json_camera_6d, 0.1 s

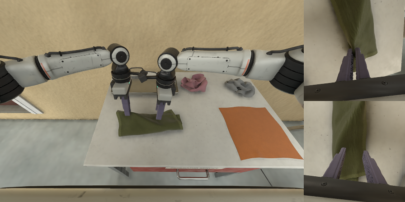R 32 54 547, -9 72 69, 0 -70 72, 44. L -113 51 544, 0 80 60, -1 60 -80, 7. Base. Head 0 52. Camera 1330, 0 -62 -79
{"right": {"position": [0.032, 0.054, 0.547], "rotation": [-0.996, -0.063, -0.063, -0.002, -0.696, 0.718], "gripper": 0.044}, "left": {"position": [-0.113, 0.051, 0.544], "rotation": [1.000, 0.003, -0.004, -0.005, 0.601, -0.799], "gripper": 0.007}, "base": [0.000, 0.000, 0.000], "head": [0.002, 0.907]}

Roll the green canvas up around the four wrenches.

{"right": {"position": [0.038, 0.049, 0.548], "rotation": [-0.995, -0.020, -0.096, -0.054, -0.708, 0.705], "gripper": 0.036}, "left": {"position": [-0.113, 0.051, 0.544], "rotation": [1.000, 0.003, -0.004, -0.005, 0.601, -0.799], "gripper": 0.007}, "base": [0.000, 0.000, 0.000], "head": [0.002, 0.908]}
